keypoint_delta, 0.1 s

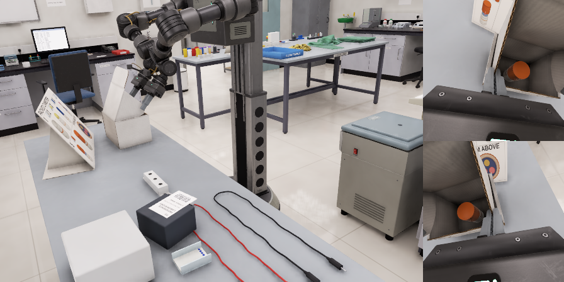R -434 414 1593, -59 72 -35, -49 2 87, 2. L -336 413 1434, -58 72 -37, -56 -2 83, 2. Base. Camera 580, -2 38 92, 100 6 0

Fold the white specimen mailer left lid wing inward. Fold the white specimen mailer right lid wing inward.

R507519507488486495492485487 L510519503491487492485486499 B500500500
